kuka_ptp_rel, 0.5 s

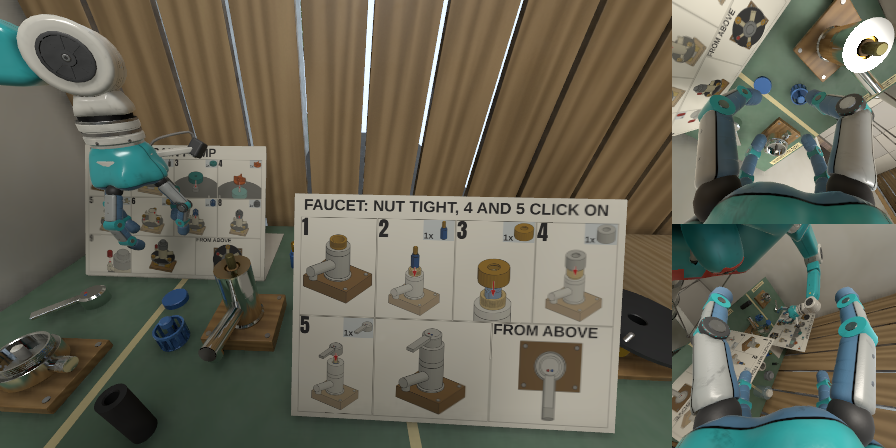R joints 57 45 -9 117 123 -82 58, 322 -104 560, -23 87 -43, 93 33 18, 126, tips 0 -73 123, 72 0 123, 0 72 123, -72 0 123. L joints 32 78 -42 117 -103 84 -31, 366 393 199, 0 0 -100, 25 -97 0, 66, tips 0 39 123, 40 0 123, 0 -40 123, -40 0 123. Torso joints 579. Base. Camera 161 30 396, 81 28 -52, 33 -94 0

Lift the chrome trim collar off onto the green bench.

R: PTP_REL {A1 0.06, A2 -0.02, A3 -0.05, A4 0.05, A5 -0.04, A6 0.05, A7 0.08}
L: PTP_REL {A1 7.52, A2 -16.56, A3 -7.28, A4 0.53, A5 -8.30, A6 7.10, A7 14.24}
L: GRIP(66.2)
